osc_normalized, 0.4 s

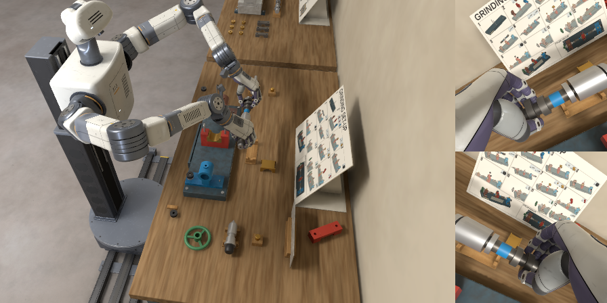R 611 -96 185, 0 18 -98, 100 0 0, 25, tips 15 25 124, 21 67 126, 4 63 125, -12 67 122, -28 61 109. L 611 98 185, 0 -17 -99, -100 1 -1, 22, tips 15 -26 124, 22 -61 125, 4 -66 125, -13 -66 122, -28 -61 109. Base. Camera 691 -1041 1145, -10 67 -74, 99 14 0

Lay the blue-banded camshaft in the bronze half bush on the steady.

[-0.529, 0.000, -0.004, 0.000, 0.000, 0.000, 0.80, 0.000, 0.000, 0.000, 0.000, 0.000, 0.000, 0.000, 0.000, 0.000, 0.000, 0.000, 0.000, 0.000, 0.000, 0.000, -0.529, -0.008, -0.006, 0.000, 0.000, 0.000, 0.84, 0.000, 0.000, 0.000, 0.000, 0.000, 0.000, 0.000, 0.000, 0.000, 0.000, 0.000, 0.000, 0.000, 0.000, 0.000, 0.000, 0.000, 0.000]
